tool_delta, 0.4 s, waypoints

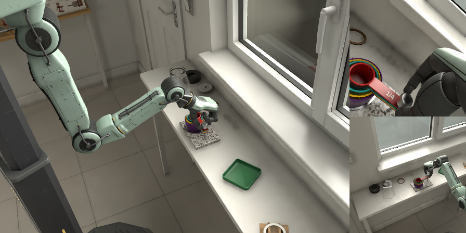R 12 963 1121, 0 100 0, 89 0 45, 15, tips 19 32 149, 21 79 150, 9 53 84, -13 50 75. Base. Camera 1064, -7 63 77, 99 11 0

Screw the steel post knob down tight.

R500500500500500500490t482508500i517493500m500500500r500500499 B500500500
